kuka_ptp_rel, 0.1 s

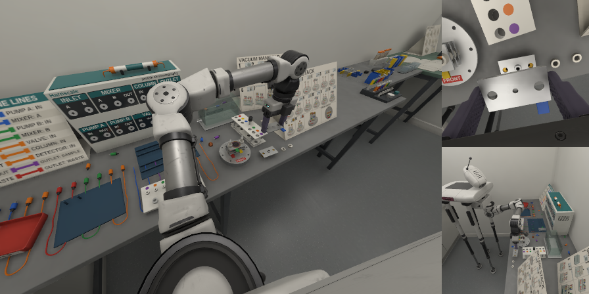R joints -8 111 84 90 69 95 -96, 644 -342 144, 0 1 -100, 19 -98 -1, 75. Torso joints 613. Base. Camera 248 -21 506, 67 -18 -71, -26 -96 0

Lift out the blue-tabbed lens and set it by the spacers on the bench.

PTP_REL {A1 3.59, A2 -0.34, A3 1.37, A4 -3.05, A5 0.45, A6 -0.09, A7 -0.62}
GRIP(65.1)
